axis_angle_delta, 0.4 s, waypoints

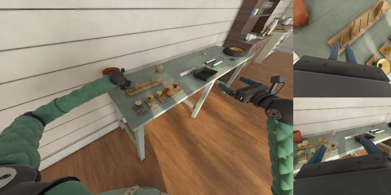R 629 -352 264, 93 35 -7, 36 -92 18, 110. L 743 243 84, 64 -8 -77, -12 -99 0, 22. Camera 141 13 546, 73 11 -67, 15 -99 0

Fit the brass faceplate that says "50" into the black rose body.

right position: 0.0 0.0 0.0; rotation: 0.07 -0.93 -0.37 0.1
left position: 2.0 -0.5 -2.4; rotation: 0.13 0.98 -0.12 0.2
